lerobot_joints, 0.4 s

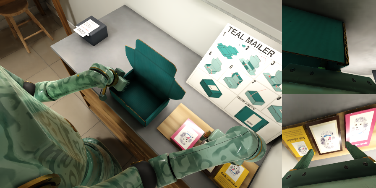R joints 30 3 26 93 49 -139 24, 478 -397 51, 17 0 -99, -2 100 0, 104. L joints 9 1 -36 108 11 -97 66, 445 68 24, 60 2 -80, -3 100 0, 9. Torso joints 385. Base. Camera 180 -263 675, 36 31 -88, 71 -70 4
{"right_j1.pos": 29.6, "right_j2.pos": 2.7, "right_j3.pos": 26.0, "right_j4.pos": 93.4, "right_j5.pos": 48.5, "right_j6.pos": -138.6, "right_j7.pos": 24.3, "right_grip.pos": 95, "left_j1.pos": 8.7, "left_j2.pos": 1.1, "left_j3.pos": -35.6, "left_j4.pos": 108.5, "left_j5.pos": 10.8, "left_j6.pos": -97.2, "left_j7.pos": 65.7, "left_grip.pos": 8, "t1.pos": 385.2, "forward.pos": 0.0, "left.pos": 0.0, "turn_left.pos": 0.0}

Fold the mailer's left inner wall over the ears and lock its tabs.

{"right_j1.pos": 28.2, "right_j2.pos": 3.8, "right_j3.pos": 24.6, "right_j4.pos": 92.5, "right_j5.pos": 47.6, "right_j6.pos": -134.6, "right_j7.pos": 23.3, "right_grip.pos": 92, "left_j1.pos": 8.8, "left_j2.pos": 1.0, "left_j3.pos": -35.7, "left_j4.pos": 108.1, "left_j5.pos": 10.6, "left_j6.pos": -97.0, "left_j7.pos": 65.7, "left_grip.pos": 29, "t1.pos": 385.1, "forward.pos": 0.0, "left.pos": 0.0, "turn_left.pos": 0.0}
